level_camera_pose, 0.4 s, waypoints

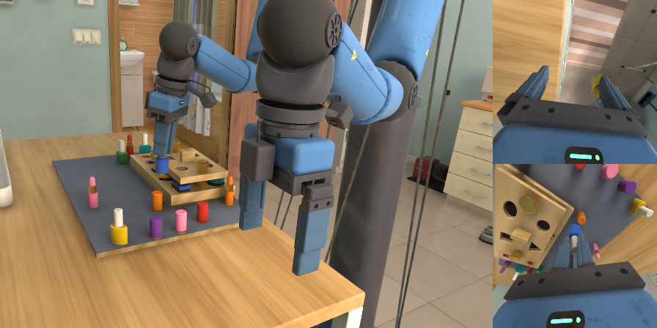R -159 263 832, -14 99 4, -26 0 -97, 14. L 49 224 407, 0 100 0, 53 0 -85, 94. Base. Camera 409, 2 32 95, 100 -7 0
R460566458486599504474500403014 L512556352500600500553500415094 B500500500

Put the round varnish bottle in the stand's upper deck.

R468567473486599505465500406012
